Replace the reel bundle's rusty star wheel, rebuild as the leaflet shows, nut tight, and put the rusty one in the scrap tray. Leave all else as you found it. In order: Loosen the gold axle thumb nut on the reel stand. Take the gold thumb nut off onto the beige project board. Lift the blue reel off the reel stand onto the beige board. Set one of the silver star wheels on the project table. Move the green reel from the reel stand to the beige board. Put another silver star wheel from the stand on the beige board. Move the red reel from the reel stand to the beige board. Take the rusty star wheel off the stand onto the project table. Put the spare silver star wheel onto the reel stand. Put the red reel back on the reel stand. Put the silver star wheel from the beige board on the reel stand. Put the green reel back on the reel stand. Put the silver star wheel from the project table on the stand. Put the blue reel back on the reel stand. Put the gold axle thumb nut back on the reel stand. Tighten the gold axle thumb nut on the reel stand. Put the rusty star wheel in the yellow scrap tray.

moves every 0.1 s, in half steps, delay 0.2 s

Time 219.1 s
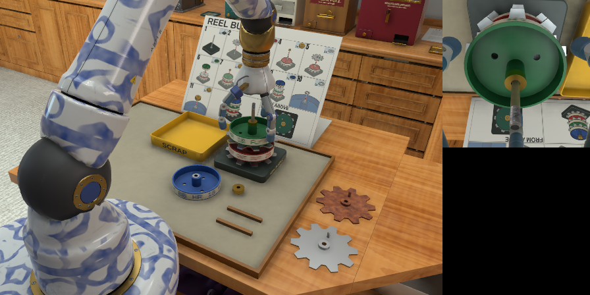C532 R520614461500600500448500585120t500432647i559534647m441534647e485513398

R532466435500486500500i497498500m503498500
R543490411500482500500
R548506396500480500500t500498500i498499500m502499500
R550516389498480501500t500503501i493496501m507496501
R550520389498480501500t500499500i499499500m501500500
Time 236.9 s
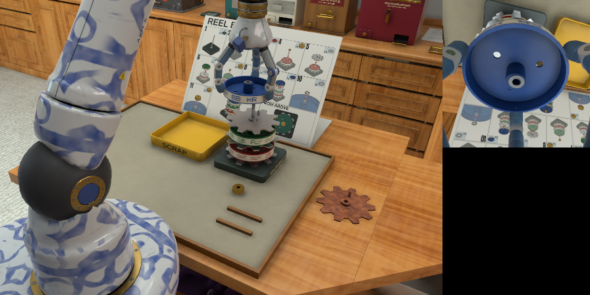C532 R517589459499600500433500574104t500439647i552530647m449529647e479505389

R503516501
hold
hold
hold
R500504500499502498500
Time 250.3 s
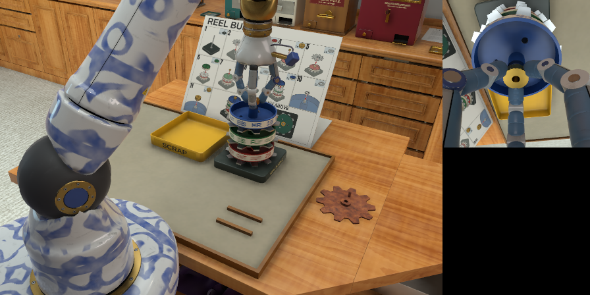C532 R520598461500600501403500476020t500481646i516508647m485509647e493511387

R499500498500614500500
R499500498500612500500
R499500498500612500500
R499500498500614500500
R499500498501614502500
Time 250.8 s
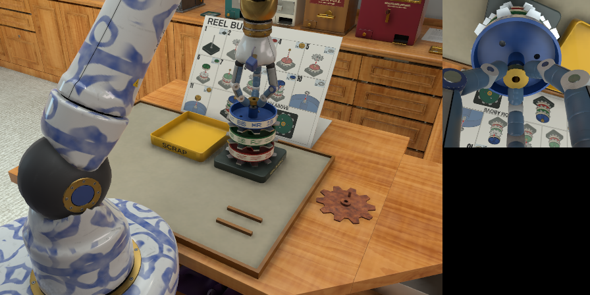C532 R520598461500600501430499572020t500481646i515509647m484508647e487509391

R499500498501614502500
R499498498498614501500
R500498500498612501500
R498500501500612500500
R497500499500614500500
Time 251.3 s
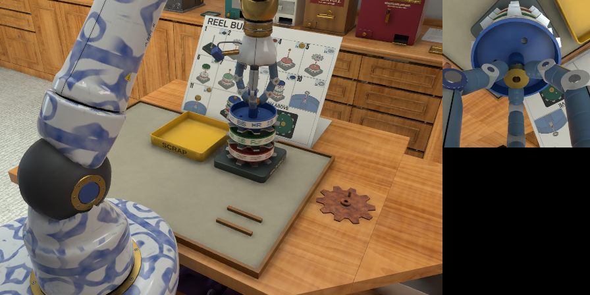C532 R520598461500600501527500596020t500482646i516509647m484509647e482508394

R497498499500614500500
R500498500500614500500
R500498500500614500500
R498498501500612500500
R498498501500612500500
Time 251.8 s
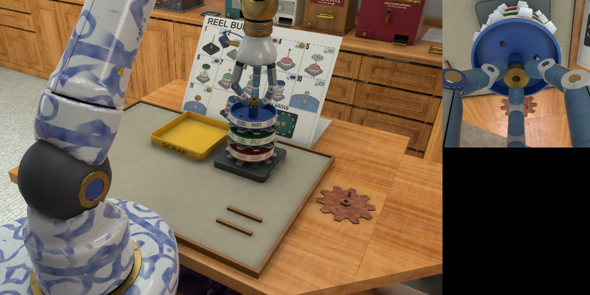C532 R520598461499600500597500526020t500481646i516509647m485509647e478508397

R498498501499614498500
R500498500499614498500
R500498500500614500500i488493494m512494494
R500498500502614499500
R500498500500612500500
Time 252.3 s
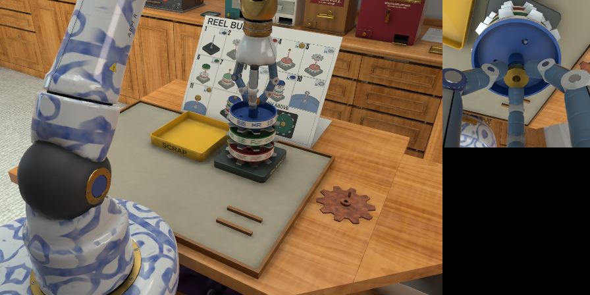C532 R520598461500600500571500430020t500481646i516509647m484509647e473509400

R500498500500612500500
R500498500500610500500
R500498500499592498500e489502506
R500498500499570498500
R499498498500558500500e486504509
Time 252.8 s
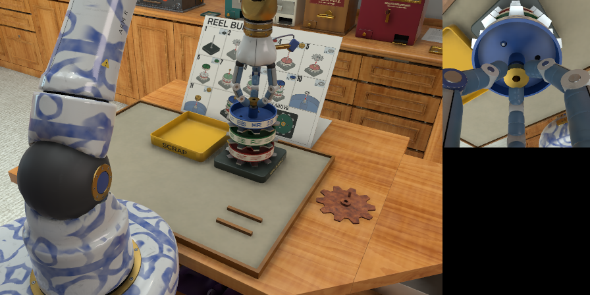C532 R520598461499600501477501403020t500481646i516509647m485509647e468510403

R499498498500552500500e466516530
R500498500500534500500e466516530
R500496500
hold
hold
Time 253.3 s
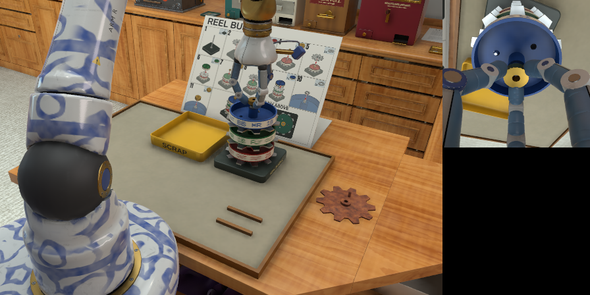C532 R520599461500600501432500427020t500481646i516508647m485509647e463512408

R500498500t500506498i490496496m508496496
R501500497500492500500t500502499i497498499m503499499
R501500497500454500500t500499500i501500500m499500500
R500500500500412500500t500499500i501500500m499501500
R500500500500390500500t500498500i502501500m499501500
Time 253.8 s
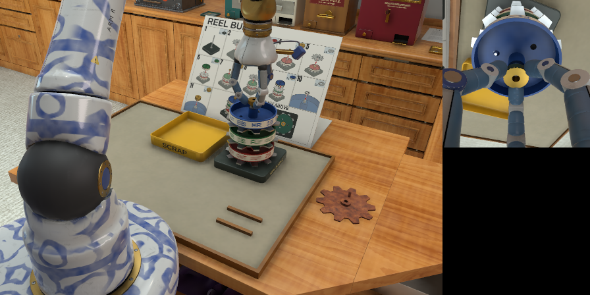C532 R520599461500600501436501423021t500480646i516509647m484509647e463512408

R500500500500386500500t500497500i502501500m499502500
R500500500500386500500t500496500i503501500m498502500
R500500500500388500500t500498500
R500500500500388500500i503502499m497502499
R502500499500386500500i501501499
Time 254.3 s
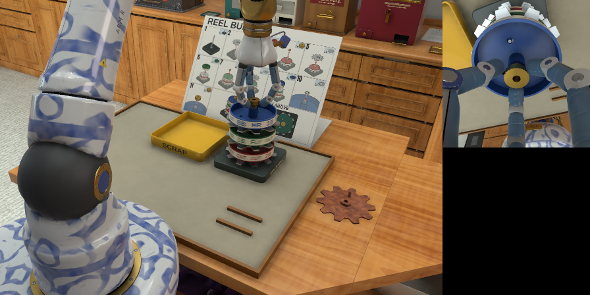C532 R520599461500600501530501405028t500476647i520510647m482511647e467510404

R500498500500386500500m498501500
R499498498500388500500
R499500498500388500500
R500500500500386500500
R501500502500386500500
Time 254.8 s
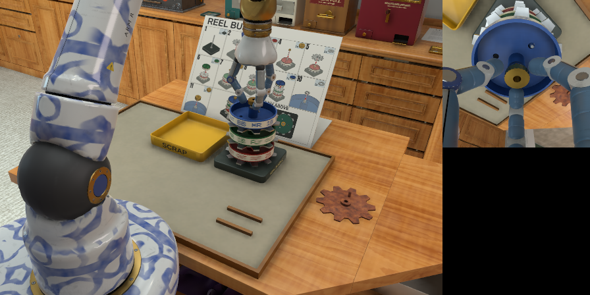C532 R520599461500600501597500477032t500476647i521511647m479512647e472509400

R500500500498386501500
R502500499498386501500
R500500500501388502500
R500500500501388502500
R500498500500386500500
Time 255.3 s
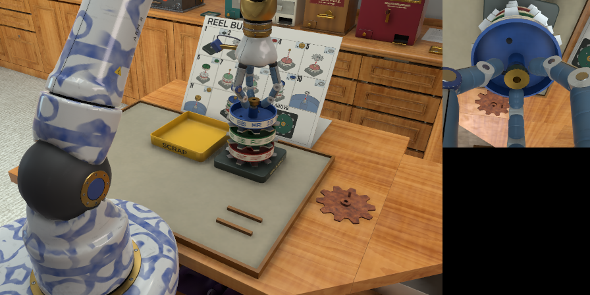C532 R520599461500600500569500572032t500476647i521512647m479512647e477509397

R500500500500386500500
R500500500500386500500
R500500500500388500500
R500500500500388500500
R500500500500386500500
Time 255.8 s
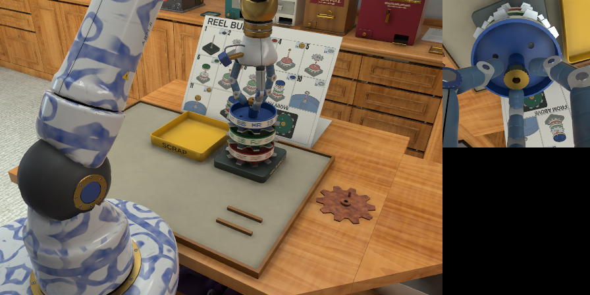C532 R520599461500600501473499596032t500476647i521512647m479512647e481509394

R500500500500386500500
R500500500500386500500
R499500498500386500500
R499500498500388500500
R500498500500388500500
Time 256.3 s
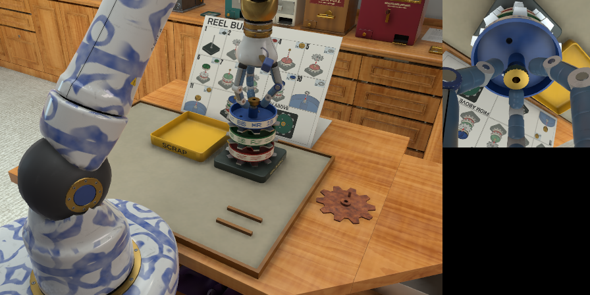C532 R520599461500600501403500525032t500476647i521512647m479512647e486509391

R500498500500386500500
R500500500500388500500t500503500i497499500m503498500
R500500500500402500500t500505500i496498500m505497500
R500500500500416500500i496498500
R500502500500428500500t500505500i496498500m505497500e525510488
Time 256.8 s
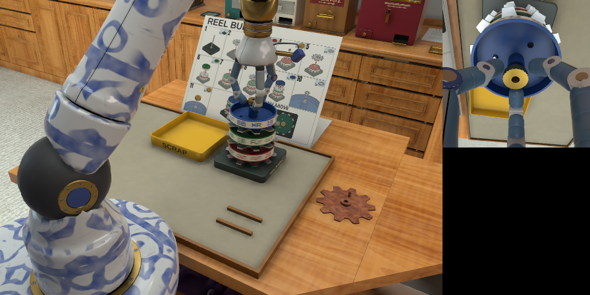C532 R520599461500600500428500431030t500477647i520511647m480512647e492511388

R500500500500456500500t500499500i496498500m503499500e525510488
Rt500501499i499499499m502499499
Rt500504498i495496497m507497496
Rt500508497i491494495m511494494
R500500500500508500500t500509496i489493494m512493493
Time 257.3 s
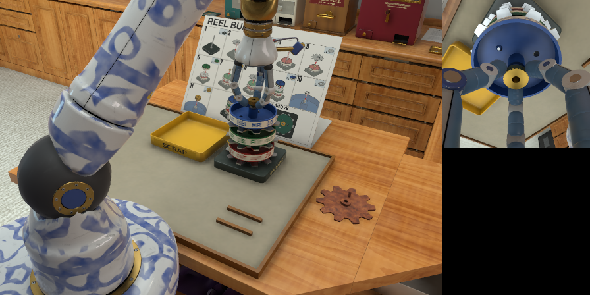C532 R520599461500600500463500407023t500480647i517510647m483509647e497513386

R500500500500546500500
R500498500500588500500t500507498i491495496m510495496
R500498500500608500500t500506498i492496497m508496497
R500498500500614500500i491496496m509495496
R499498498500614500500t500508497i490495495m510494495
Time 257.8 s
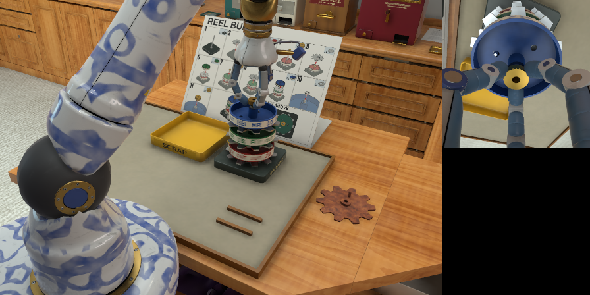C532 R520599461500600500428500431020t500482646i516509646m484509646e495512387

R499498498500614500500t500508496i489495494m511493494
R499498498500614500500
R499498498500614500500i490495495
R499498498500614500500
R499498498500612500500
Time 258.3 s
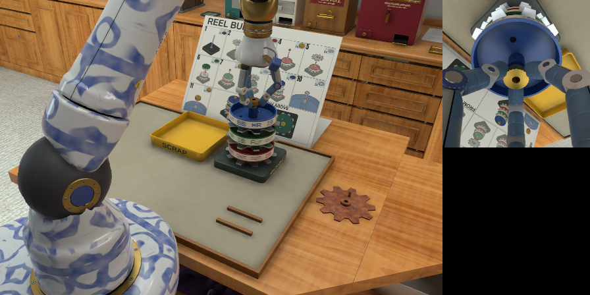C532 R520599461500600501404499528020t500482646i515509646m484509647e489510390

R499498498500612500500
R499498498500614500500
R499498498500614500500
R499498498500614500500
R498498501500614500500
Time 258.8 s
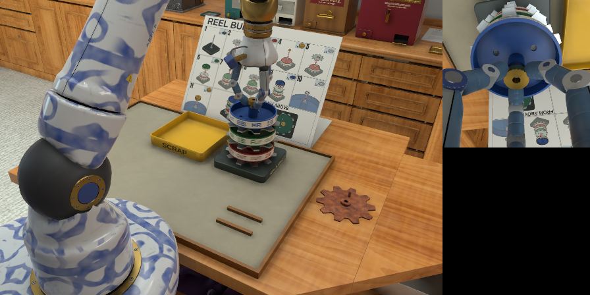C532 R520599461500600501475499597020t500482646i515510646m484509647e483509393

R498496501500614500500
R497496499500612500500
R497498499500612500500
R500496500500614500500
R500496500500614500500
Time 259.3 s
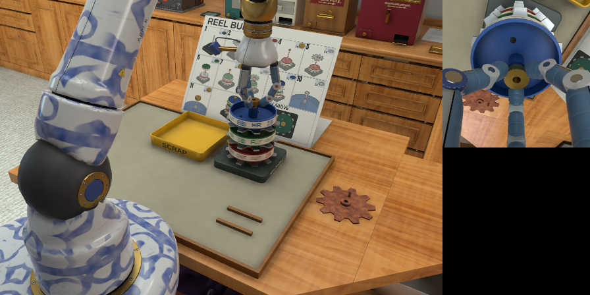C532 R520599461500600500571500571020t500482646i516510646m484509647e479508396

R498496501500614500500
R498496501502614499500
R500496500502612499500
R500496500500612500500
R500496500500614500500
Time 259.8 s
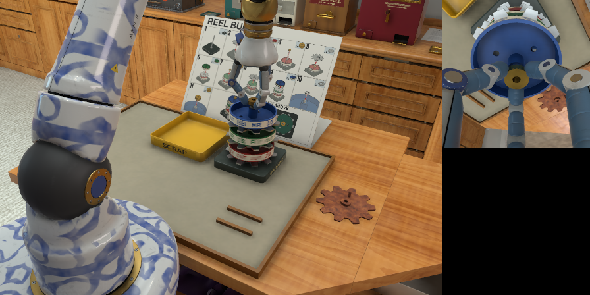C532 R520599461500600501597501475020t500482646i516510646m484509647e474509399

R500496500500614500500
R500496500500614500500
R500496500500614500500
R499496498499614498500
R499496498499610498500
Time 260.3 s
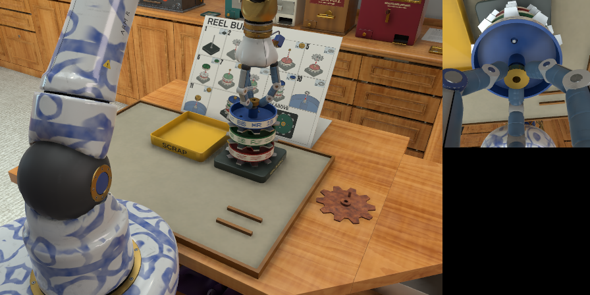C532 R520599461499600501527501404020t500482646i516510646m484509647e470510402

R500496500500600500500
R499496498500588500500i489496495
R499496498500572500500e476512518
R499496498500542500500
hold
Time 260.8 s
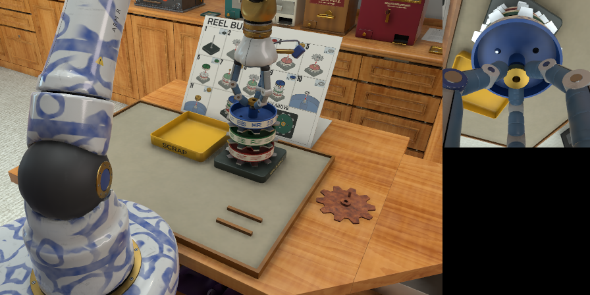C532 R520599461500600501441501419020t500482646i516509646m484509647e465511406

Rt500506497i491497496m508496496
Rt500506498i492497497
Rt500504499i495498498m505497498
Rt500501500i499499500m501499500
R500498500500486500500t500500499i501500500m499500500
R500500500500446500500t500499500i501501500m499501500
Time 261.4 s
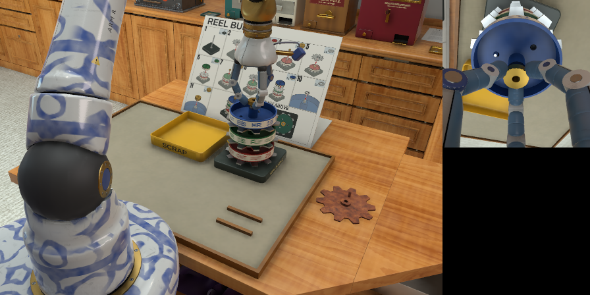C532 R520599461500600501432500427021t500481647i516510646m484509647e463512408

R500500500500406500500t500498499i502501499m499501499
R499500498500390500500t500497500m498502500
R500500500500386500500i502501500
R500498500500386500500i502501500m498501500
R502500499500386500500m498501500
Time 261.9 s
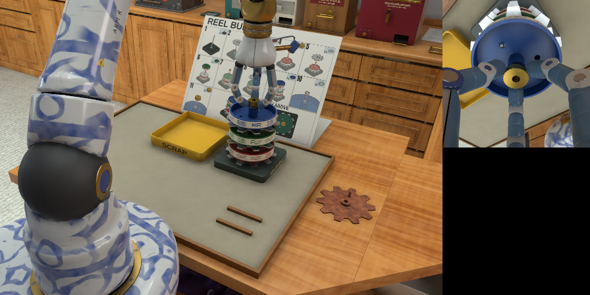C532 R520599461500600501492501400027t500478646i518511646m482510647e466511405

R500500500500386500500t500499500i502500500
R500500500500386500500m499501500
R500498500500388500500
R499500498500388500500
R500500500500386500500
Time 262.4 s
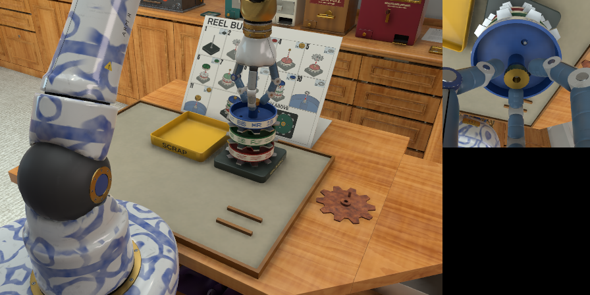C532 R520599461500600500582500443031t500477646i520512646m480512647e471510402

R500500500500386500500
R500498500500388500500
R500498500498388501500
R502500499498386501500
R502500499501386502500
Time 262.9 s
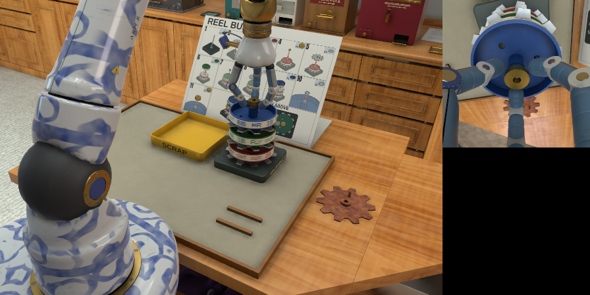C532 R520599461500600501591499542031t500476646i521512646m479512647e475509398

R500500500501386502500
R500500500500388500500
R500500500500388500500
R500500500500386500500
R500500500500386500500
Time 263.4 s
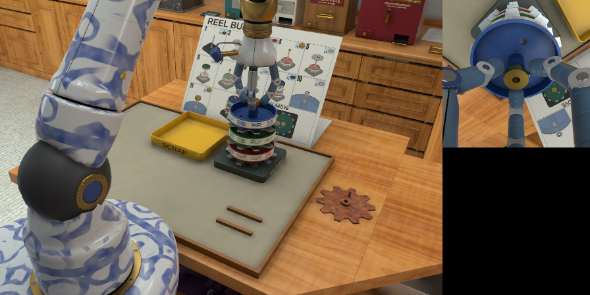C532 R520599461500600501510499599031t500476646i521512646m479512647e480509395

R500500500500386500500
R500500500500388500500
R499500498500388500500
R499500498500386500500
R500500500500386500500
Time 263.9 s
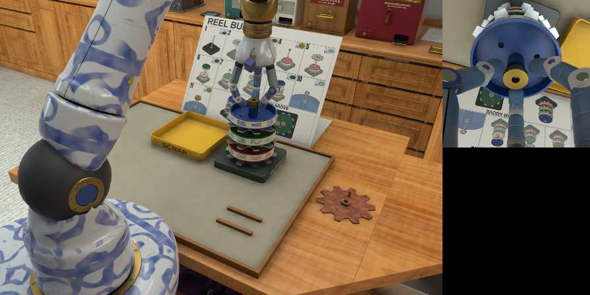C532 R520599461500600501419499559031t500476646i521512646m479512647e485509392

R502498499500386500500
R500498500500388500500
R500500500500388500500
R500500500500390500500t500503501i497499501m504498500
R500500500500400500500t500504501i496498501m505497500
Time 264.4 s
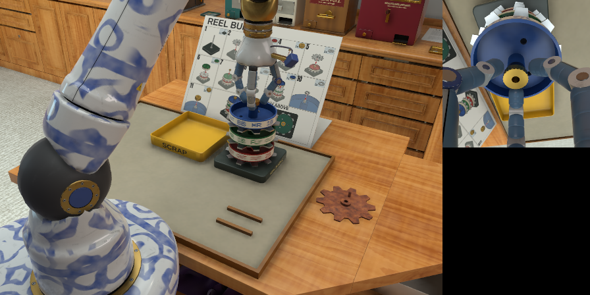C532 R520599461500600500408500461031t500476646i521512646m479512647e490511389

R500500500500410500500t500505500i496498500
R500500500500434500500t500506500i495497500m505497500e527510487
R500500500500468500500t500504500i499499500m505497500
Rt500503498i496497498m504498498
Rt500506496i492495495m508496495
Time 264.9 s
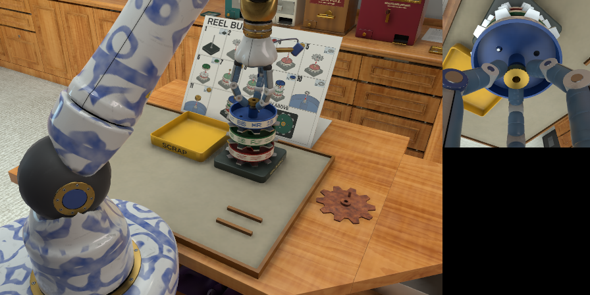C532 R520599461500600500462500408023t500481647i517510647m483509647e496513387

Rt500509495i488493493m512494493
Rt500508497i490494495m510495495
R500498500502508499500
R500498500502546499500t500508497m510495495
R500498500500588500500
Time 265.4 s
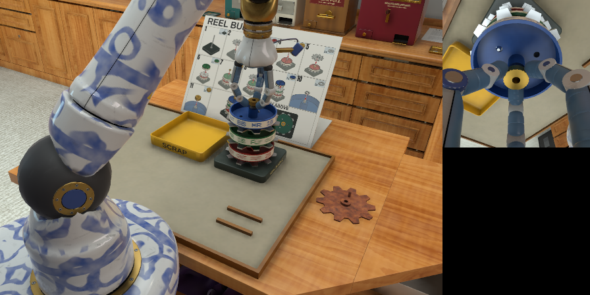C532 R520599461500600500462500407020t500482646i516509646m484509646e497513386

R500498500500610500500i489495495m511494494
R500498500500614500500t500509496m511493494
R499498498500614500500
R500498500500612500500
R499498498500612500500
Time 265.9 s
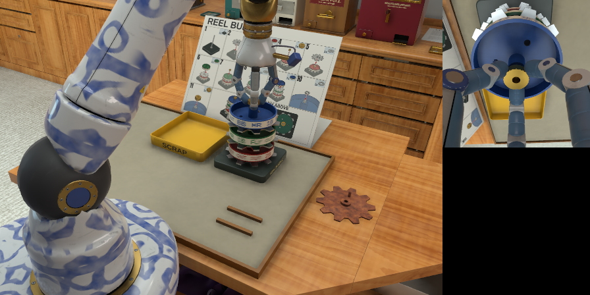C532 R520599461500600501406500466020t500482647i517509646m485509646e492511388

R499498498500614500500
R499498498500614500500
R500498500500614500500
R500498500500614500500
R500498500500614500500
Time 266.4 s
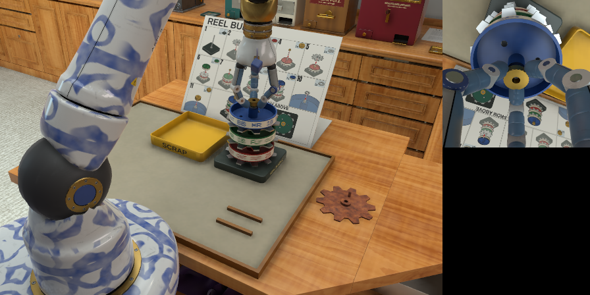C532 R520599461500600501423500564020t500482646i516509646m485509646e486509391

R499498498500614500500i488496494m510492494
R499498498500614500500
R500498500500612500500
R500496500500612500500
R500496500500614500500
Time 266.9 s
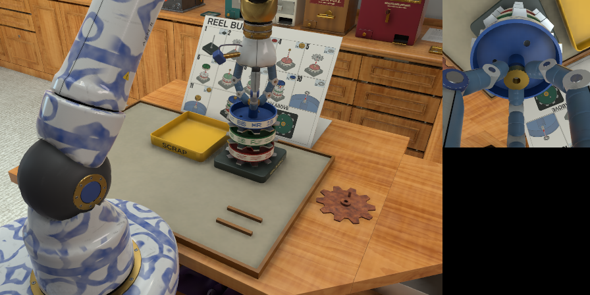C532 R520599461500600500516500599020t500482646i516510646m484509646e482509394

R500496500500614500500
R499496498500614500500
R499496498502614499500
R499496498499614498500
R499496498500612500500
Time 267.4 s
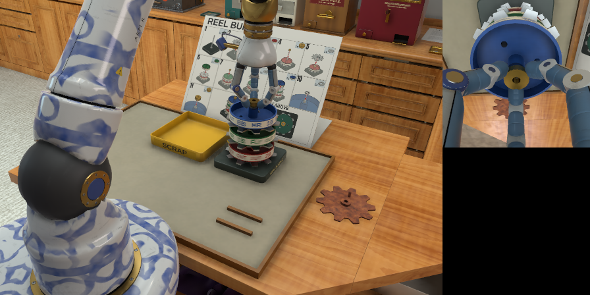C532 R520599461499600500593501536020t500482646i516510646m484509646e477509397

R500496500500612500500
R499496498500614500500
R499496498499614498500
R499496498499614498500
R499496498500614500500
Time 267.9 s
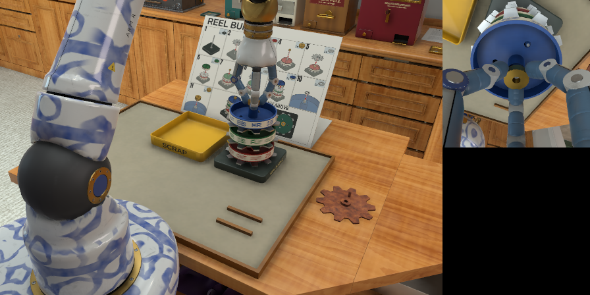C532 R520599461499600501578501438020t500482646i516510646m484509646e473509401

R499496498500614500500
R499496498500612500500
R497496499500610500500i489495495m512493494
R497496499500602500500
R499496498500594500500
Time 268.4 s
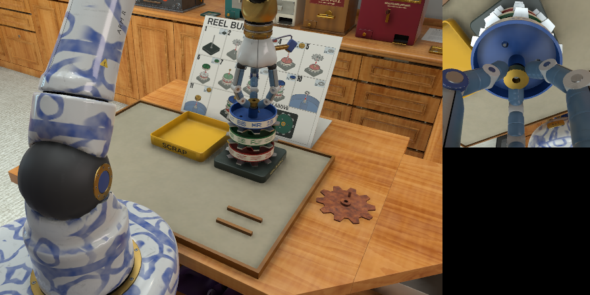C532 R520599461499600501487501401020t500482646i516510646m484509646e468510404

R499496498499572498500e476510518
R499496498499538498500
hold
Rt500508497i490496496m510493495
hold
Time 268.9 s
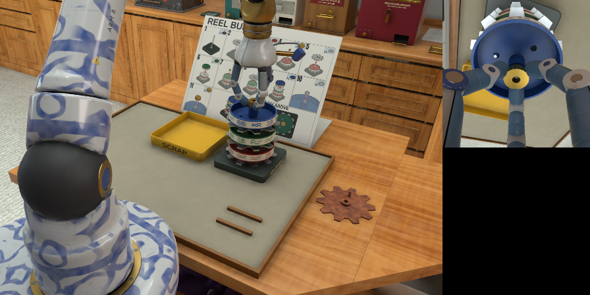C532 R520600461500600501432501427020t500482646i516510646m485509646e463512408

Rt500504498i494498498m506496497
Rt500501500i499500500m501500500
R500498500500480500500t500499500i501500500m499501500
R500498500500438500500t500499500i501501500m499501500
R499500498500406500500t500498499i502501499m498501499
R499500498500392500500t500498499i503502499m498501499
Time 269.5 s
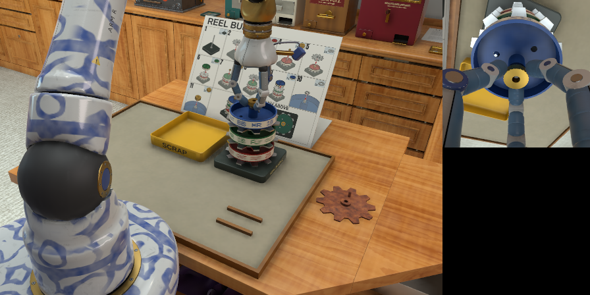C532 R520599461500600501440501420024t500480647i517510647m483510647e463512408

R500500500500390500500t500497499m497502499
R500500500500390500500i502501500m497502500
R500500500498392501500t500498500
R500500500498392501500
R500498500500390500500
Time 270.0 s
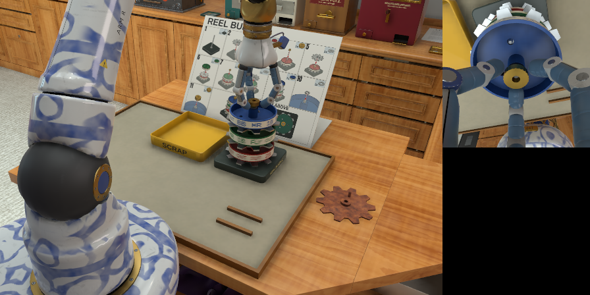C532 R520599461500600501534501406030t500477646i520512646m480512646e468510404

R500498500501390502500
R500498500501392502500
R500500500500392500500
R500500500500390500500
R500500500500390500500
